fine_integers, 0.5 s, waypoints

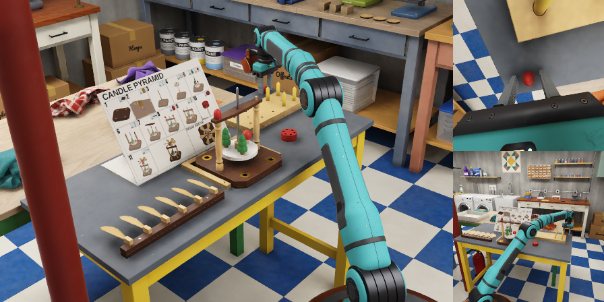R 899 -519 17, 0 0 -100, 0 100 0, 44. Base. Camera -463 1129 904, 61 -63 -48, -73 -68 -3
89890,-51880,1669,15,31377,56,4435,0,0,0

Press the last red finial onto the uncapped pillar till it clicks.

89893,-51867,2705,15,31377,56,0,-21,-7,0
